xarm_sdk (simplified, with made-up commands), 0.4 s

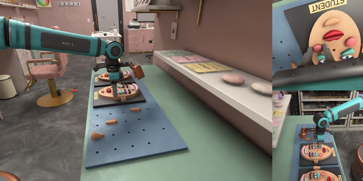R 745 353 59, 0 0 -100, -14 99 0, 32. Camera 802 -376 418, 7 90 -43, 100 -8 -1
arm.set_servo_cartesian([745.4, 352.9, 58.5, -179.9, 0.1, -171.8])
arm.set_gripper_position(250)

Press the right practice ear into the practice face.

arm.set_servo_cartesian([745.8, 351.1, 75.3, -179.9, 0.1, -171.8])
